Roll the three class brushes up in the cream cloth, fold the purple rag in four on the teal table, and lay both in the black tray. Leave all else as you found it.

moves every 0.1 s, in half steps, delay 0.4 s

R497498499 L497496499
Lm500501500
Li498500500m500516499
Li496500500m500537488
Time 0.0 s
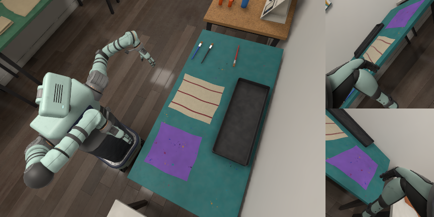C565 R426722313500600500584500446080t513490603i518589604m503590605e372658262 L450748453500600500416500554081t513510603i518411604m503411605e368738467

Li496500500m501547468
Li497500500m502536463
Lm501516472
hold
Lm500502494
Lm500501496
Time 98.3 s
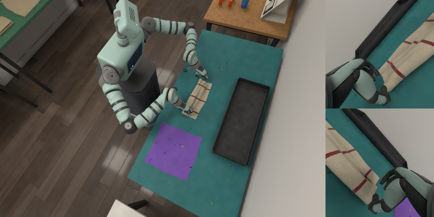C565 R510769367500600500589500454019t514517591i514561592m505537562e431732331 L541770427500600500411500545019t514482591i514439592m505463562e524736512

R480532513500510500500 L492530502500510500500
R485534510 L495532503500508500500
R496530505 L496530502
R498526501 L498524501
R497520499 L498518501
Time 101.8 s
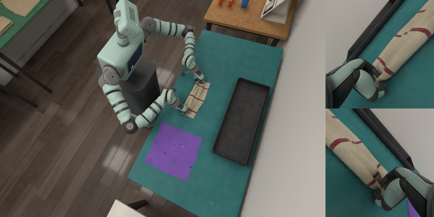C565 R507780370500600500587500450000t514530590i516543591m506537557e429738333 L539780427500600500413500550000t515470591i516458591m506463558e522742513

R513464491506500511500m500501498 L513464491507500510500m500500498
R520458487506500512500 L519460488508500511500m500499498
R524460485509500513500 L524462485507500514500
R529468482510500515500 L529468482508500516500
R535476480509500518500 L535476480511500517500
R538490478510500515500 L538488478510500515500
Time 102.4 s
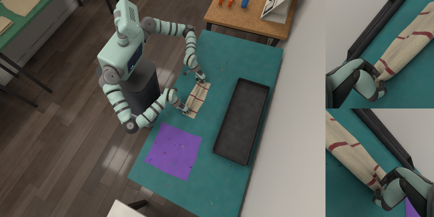C565 R509777369495600502587505450000t514530590i516543591m506537553e431736333 L541777426496600503414495550000t515470591i516458591m506463554e523739511

R538502478508500511500 L538502478506500512500
R531514482505500509500 L533514481505500509500
R526522484 L526522484
R522526486 L520526487500500500500
R518526491 L518526491
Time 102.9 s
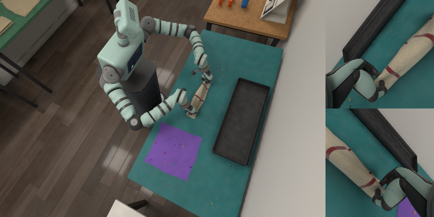C565 R518770364480597511585523452000t514530590i516543591m506538552e440729336 L550770421481597512416477549000t515470591i516458591m506462553e526732501

R509516495 L509516495
hold
L498498501
hold
hold
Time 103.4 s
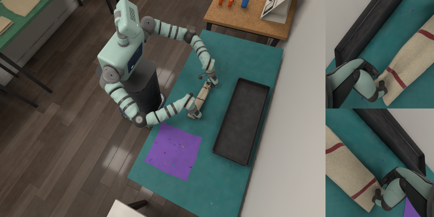C565 R526777359476596514583528452000t514530590i516543591m506538552e445732340 L558777416476596514417472548000t515470591i516458591m506462553e525734493

hold
hold
hold
hold
Ri502490494 Lt501488493i502510493
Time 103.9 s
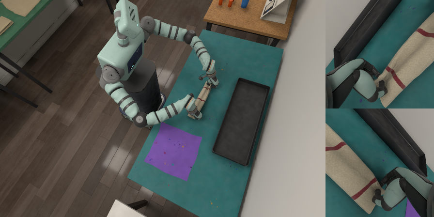C565 R526778359476596513584527452000t514530590i516543591m506538552e445733341 L558778416476596514417473548000t515470591i516458591m506462553e525734492

Rt501506497i501497497m500499502 Lt501494496i501503496m500501503
Rt500496500i499508500m500499507 Lt500504500i499491500m500502506
Rt500491500i498514500m500500507 Lt500509500i498485500m500500507
Rt500490501i498515501m499501506 Lt499511501i497485501m500500505
Ri499509501m499500504 Li498491501m500500504
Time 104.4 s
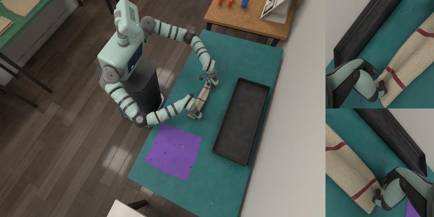C565 R526778359476596513584527452000t514530590i516543591m506538552e445733341 L558778416476596514417473548000t515470591i516458591m506462553e525734492

Rt500497500 Lt500503500
hold
R495494496 L501492506
R488480481 L508480520i500501500
R477468474 L512468532499502498500
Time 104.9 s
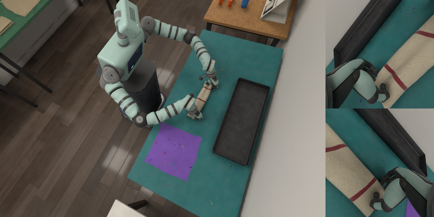C565 R526778359476596513584527452013t514522591i514558592m505537561e445733341 L558778416476596514417473548014t514479591i514442591m506463561e525734492

R470462477496492493500 L505462536495508494500
R465458489494484485500 L493458535489514488500
R460452505490476476500 L476452533484524479500
R462452518487468471500t499496500i499504499 L460452528481532476500t499504500i499496500
R472462524492462475500t499491501i499509500 L444462518483536480500t499509501i499490500
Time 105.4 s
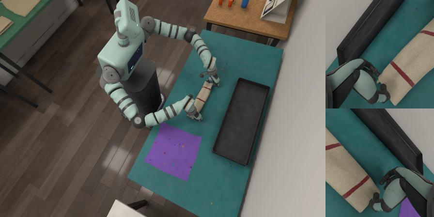C565 R524774355477596513584527452014t514521590i514558592m505537562e443731338 L560774420477596513417473549014t514479590i514442592m506464562e526733496

R486474525494460485500t498491501i499509500e473516492 L433474506488540486500t497509501
R502486526498456492500t498494500 L418488491495542494500t498506500
R515496528501454497500 L409496482498542501500
R518498529500454500500t500499500 L403498478501544502500
R518496529500454500500 L401498479501544502500t501501500
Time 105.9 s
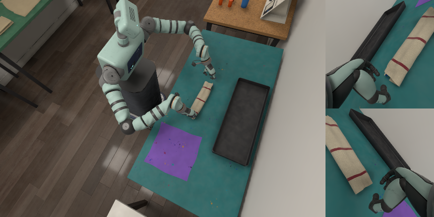C565 R515763356497600501597504474019t514517591i514562591m505537562e428730329 L553763427497600502429497570019t514483591i514439592m506464562e525733515

R518496531502454499500t501500500 L401498479501544502500
R518496529500454500500 L400498478501544502500
R518498529500454500500 L400498478499544503500
R516498530500452500500 L403498478499544503500
R516496530500452500500 L403498478501544502500e496518453
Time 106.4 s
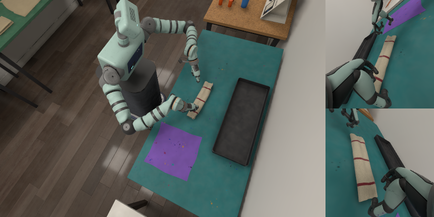C565 R519762364500600500598500518028t512511591i513568592m505537562e430733331 L528762422501600500463500593028t512489591i513433592m506464562e524735516

R518496529499454498500 L401498479501544502500
R518496531499454498500 L401498479500544500500
R518498529500454500500 L403498478500544500500
R518496529500454500500 L403496478501544502500
R514496527500460500500 L417496483501538502500
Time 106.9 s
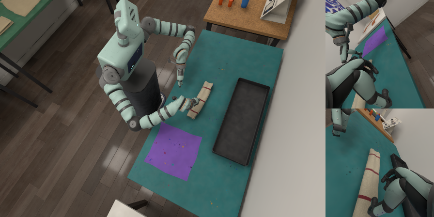C565 R524762372499600500580500559028t513511591i513568592m505537562e439734336 L502762416501600500504500600029t513489591i513433592m506464562e524739506

R507496517500478500500 L453498493499522503500
L486498498
R496496502499500498500 L498498501500500500500
hold
R498498501
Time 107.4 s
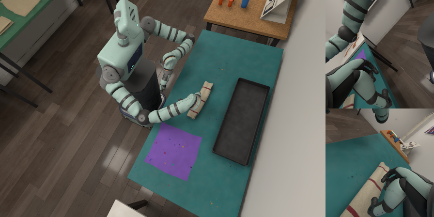C565 R529762380500600500548500588028t513511591i513568592m505537562e450733345 L476762410501600500543499590029t513489591i513433592m506464562e522740489

L498496501 B500499500
B502494501
B505485502
B507475502
B510466503
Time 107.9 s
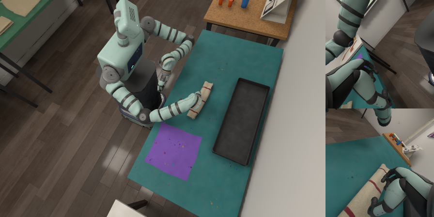C565 R529762381500600500546500589028t513511591i513568592m505537562e451733346 L474762409500600500546500589029t513489591i513433592m506464562e522740488

B513458504
B515451505
B516445505
B517441505
B518439506
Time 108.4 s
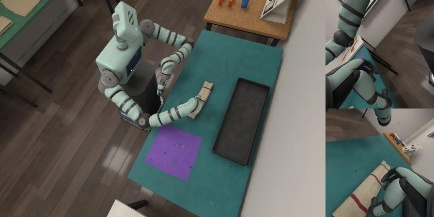C565 R528762371500600500545500589028t513511591i513568592m505537562e450733336 L473762400500600500545500589029t513489591i513433592m506464562e520740478

B519437506
B519437506
B519439506
B518442506
B516446505
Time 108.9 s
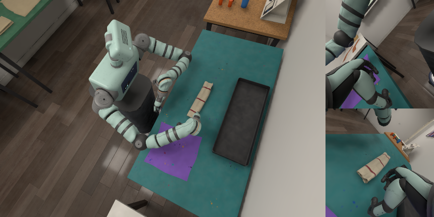C565 R524762342500600500543500590028t513511591i513568592m505537562e447733305 L468762369500600500543500590029t513489591i513433592m506464562e514740449

B514452505
B512459504
B510466503
B508475502
B505485501
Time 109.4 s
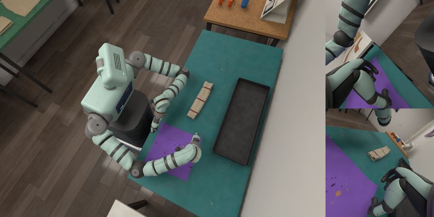C565 R521762310500600500541500591028t513511591i513568592m505537562e444733271 L465762335500600500541500591029t513489591i513433592m506464562e508740417

hold
hold
hold
hold
hold
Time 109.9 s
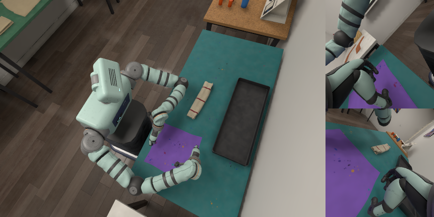C565 R519762293500600500540499592028t513511591i513568592m505537562e444733255 L463762319500600500540499591029t513489591i513433592m506464562e506740401

R497520495 L497520495
R495540496 L495540496
R496548497 L496546497
R496546497 L496546497
R495544496 L496544497
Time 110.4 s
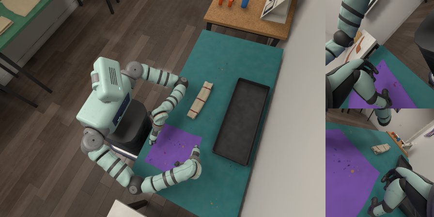C565 R520762294500600500540500592028t513511591i513568592m505537562e443733255 L463762319500600500540500591029t513489591i513433592m506464562e505740401

R495542496 L496542497500500500500
R497534499 L496534497
R498524501 L498524501
R498510501 L497512504
hold
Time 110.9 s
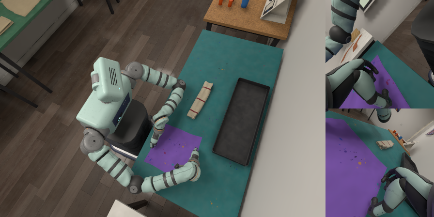C565 R519775293500600500540500592028t513511591i513568592m505537562e441740256 L462775318500600500540500591029t513489591i513433592m506464562e501750403

Rt501505500i500495500 Lt501494500i500505500
L500504500
Rt501505500i500495500 Le494510501
Ri501495500 Li500505501
Ri500495500
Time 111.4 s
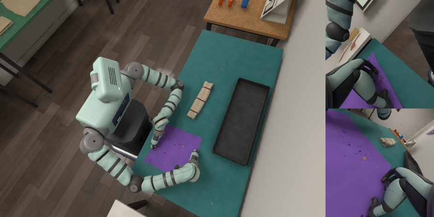C565 R519780292500600500540500592028t513512591i513568591m505537562e441743257 L462780318500600500541500591028t512489591i513433591m506464562e499753404

Lt501499500i500504501
Rt499496501i500496501 Lt500504500i500504501
Ri500496501 Li500504501
Ri500496501 Li500504501
R497502499i501496500 Li500504501
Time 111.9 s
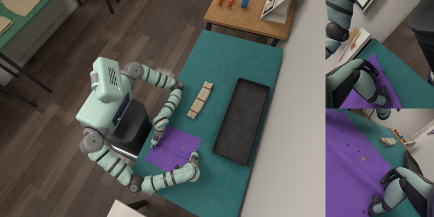C565 R519780292500600500540500592019t514517590i514560591m505537562e441743257 L462780318500600500541500591019t513483590i514439591m506464562e499754404

Rt500498500i501496500 Li500504501
Ri500496500 Li500504501
Ri500496500 Li500504501
Ri500496501 Li500504501
Ri501496501 Li500504501
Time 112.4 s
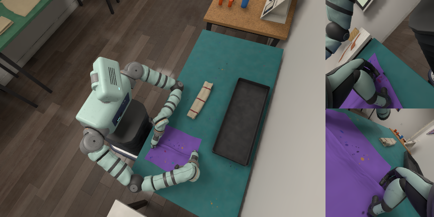C565 R519780292500600500540500592018t513514590i515555591m505537562e441743257 L462780318500600500540500591019t513486590i515445591m506464562e499754404

Ri501496501 Li500504501
Ri500496501 Li500504501
Ri500496500 Li500504501
Ri500496500 Li500504500
Ri500496500 Li500504500
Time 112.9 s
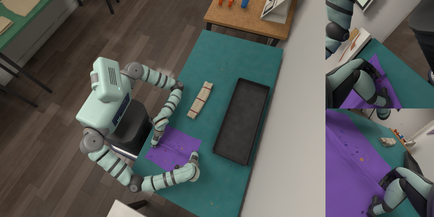C565 R519780292500600500540500592016t514514590i515549591m505536562e441743257 L462780317500600500540500591016t513486590i515452591m506464562e499754404

Ri500496500
Ri500496499 Li500503500
Rt499501500i500499499 Lt500497500i500503499
Rt500506499i501495497m500500499 Lt501492499i501506496m500500498
Rt501511498i502492494m501500497 Lt501488498i502509494m500500497
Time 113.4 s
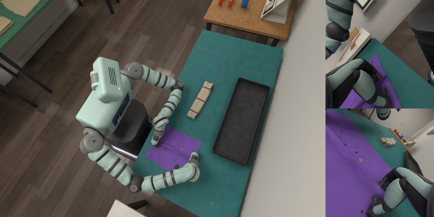C565 R519780292500600500540500592013t514514590i516543591m505536562e441743257 L462780317500600500540500591013t513486590i516458591m506464562e499754404

Rt500512498i502491494 Lt501488497i502510493
Rt501511498i502492495m500500497 Lt501490498m500500497
Rt500509498m500500497 Lt501492498m500500497
Rt500509497 Lt502492497
Rt500509496m500500497 Lm500500497
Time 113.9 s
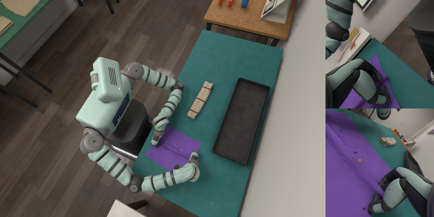C565 R519781292500600500540500591005t514519589i517537588m505536561e441743257 L462781317500600500540500591005t514480589i517462589m506464560e499754404

Rt500509495 Lt502492496
R497484495m500500498 L497482495m500500498
R493452486t500509495m500500498 L493450486m500500498
R489424479m500501498 L487424480i502509493m500499498
R485416476 L484416479t502492496
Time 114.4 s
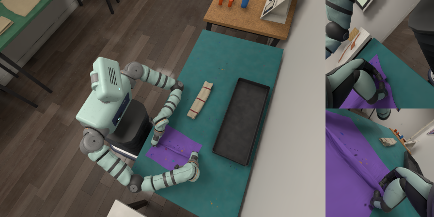C565 R519780292500600500540500592000t516525591i517538589m505537556e441743257 L462781318500600500541500591000t514473590i517462589m506463556e499754404

R486416478 L484418479
R487418480 L487420480e512446458
R492428484 L491428482e507454465
R494442489 L494442488
R495454494 L495454496
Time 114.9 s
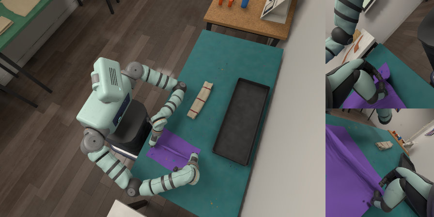C565 R517767288501600500540500592000t515526591i517538590m505537553e440736252 L460767313500600500541500591000t514473590i517462590m506463553e503744396

R497464499 L497464499
R502474508 L502476508
R507488521 L509488522
R514502536 L514502536
R520512546 L517512545
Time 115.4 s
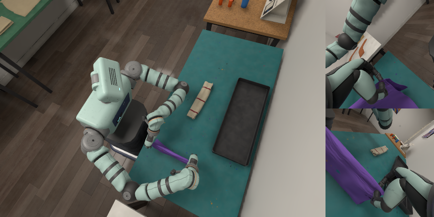C565 R515750283500600500540500592000t515526591i517538590m505538553e439726248 L458749309500600500541500591000t514473590i517462590m506462553e506730387

R522518551 L520518551
R521518552 L521520552e504530559
R520518551 L521520552
R520520551 L520520551
R520522551 L521522550
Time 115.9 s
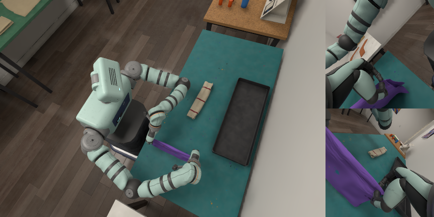C565 R518748290500600500540500592000t515526591i517538590m505538553e443725252 L461748315500600500540500591000t514473590i517462590m506462553e508729394

R520528551 L521530550
R520536551 L520536551
R520540551 L520540551e479536567
R521544548 L521544548
R518548543 L518548543
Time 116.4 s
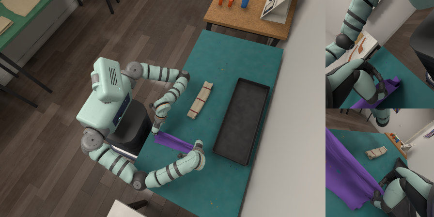C565 R524754304500600500540500592000t515526591i517538590m505538553e450728261 L467754330500600500541500591000t514473590i517462590m506462553e508735412

R514548540 L516550539
R514548536 L514550536
R511546530 L512546532
R509540527 L509538527
R505524518 L505526518
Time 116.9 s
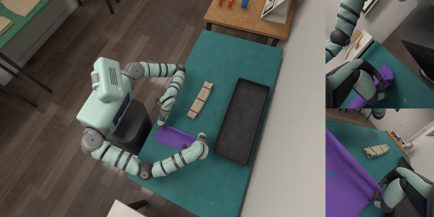C565 R530767318500600500540500592000t515526591i517538590m505538553e455733272 L474767343500600500541500591000t514473590i517462590m506462553e502744431

R499508507
L498500501
hold
hold
hold
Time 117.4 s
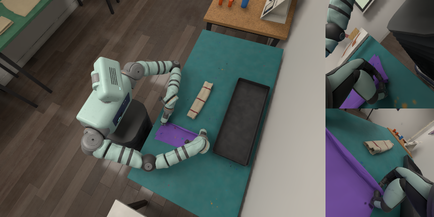C565 R534779326500600500540500592000t515526591i517538590m505538553e457737282 L477779352500600500541500591000t514473590i517462590m506462553e494750442

R497496499t500508495i502493494 L497496499t502493497i502507495
Rt499503498i499504499m500499504 Lt501499499i499496499m500501503
Rt499496499i498516501m500498505 Lt501505500i498484501m500500505
Rt498493500i497519502m500499505 Lt500508501i497480502m500501506
Rt499492501i497519502 Lt500508501i498482502
Ri499510501m500501505 Li499491501m499500505
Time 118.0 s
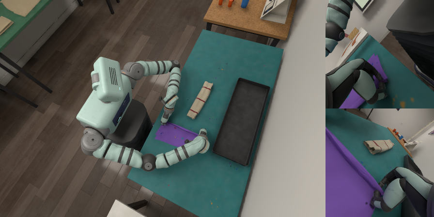C565 R534779326500600500540500592000t515526591i517538590m505538553e457737282 L477779352500600500541500591000t514473590i517462590m506462553e494750443

Ri500504500 Lt500501500
hold
R502484499 L495486503m500500501
R512464498 L487466509e506486503
R503456489501508502500t499494500i499506500 L490456512501492502500t499506500i499495500e506480508
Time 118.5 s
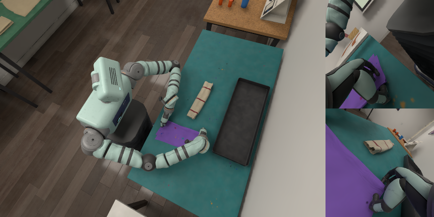C565 R534779326500600500540500592017t514519591i514560591m506536561e457737282 L477779352500600500541500591017t514481590i514440591m505464561e494750443

R481462476505522504500t498492500i498508500 L505462506501478506500t498509501i499491500
R458472459508536507500i499507500 L520472499501464511500t498508500
R440478446512546510500t500496500 L531480495500454513500
R428482440513552511500 L539482493501450515500t500502500
R427484441513552511500 L540482495501448515500t501501500
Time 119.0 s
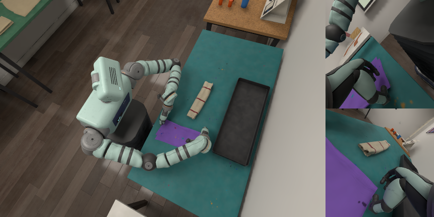C565 R535773325499600501545500589021t513516591i514563591m506537562e458733282 L476772354499600500536500593021t513484591i514438592m505463562e495747444

R429486447513552511500 L538484496498448514500
R432486452513552511500 L537486492498448514500e499500503
R438490467514552509500 L536490488498446513500e500508496
R449496488514552506500 L534496482495446512500
R457502509516552505500 L531502477493448513500
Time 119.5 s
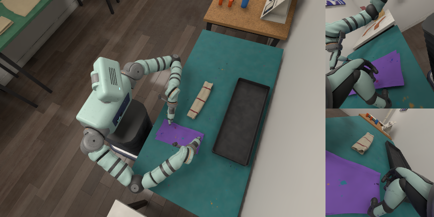C565 R518768310494599513580497560029t513510591i513568591m506537562e443738256 L486767352485599497490502600030t512490591i513431591m505463562e495741448

R466508525517552502500 L528508472490448512500
R468510535516552501500 L529510469489448510500
R470508538516552501500 L529508469489448510500
R470508538516554501500 L526508468489448510500
R468510539516554501500 L526510468489446510500e492546455
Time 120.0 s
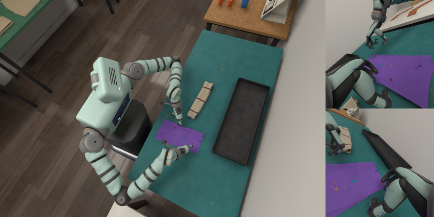C565 R504767306498596529599498513030t513510591i513568591m506537562e427739243 L496767347477596482443501582031t513490591i513431591m505463562e495743447

R476506528512540498500 L519506476492458506500e491538462
R489500513506518499500 L505500488496482502500e497518481
L498498496497496499500e499506494
hold
L498498501
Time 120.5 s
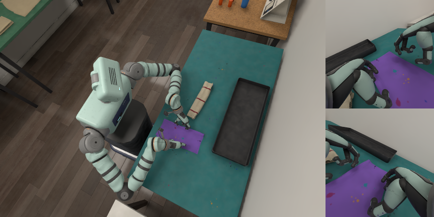C565 R497770317516590540593499464030t513510591i513568591m506537562e426748247 L504770338481590462410499544031t513490591i513431591m505463562e494753438

hold
Le513480502
Le530446509
Le535426511
Le533420507
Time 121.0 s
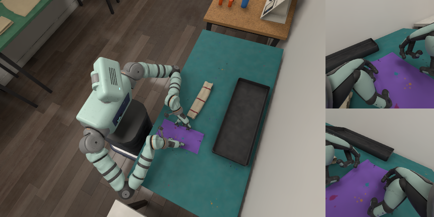C565 R496770318518590540592500460030t513510591i513568591m506537562e426750249 L505770337482590460409500540031t513490591i513431591m505463562e494755435

Le529422503
Le521438498
hold
R498498501
hold
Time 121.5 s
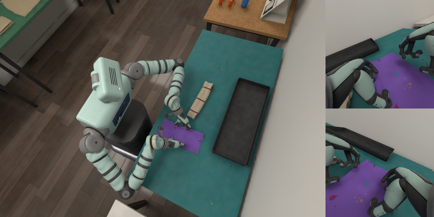C565 R496770318518590540592500460030t513510591i513568591m506537562e426750249 L505771337483590460408500540031t513490591i513431592m505463562e501741438

hold
hold
Re506478490
Re516444478
Re520426474
Re520422478
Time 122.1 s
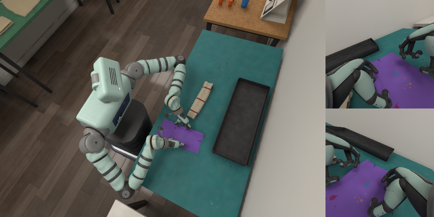C565 R496770318518590540592500460030t513510591i513568591m506537562e426751249 L505770337482590460409500540031t513490591i513431591m505463562e503733438

Re519428485
hold
Re504484498
hold
hold
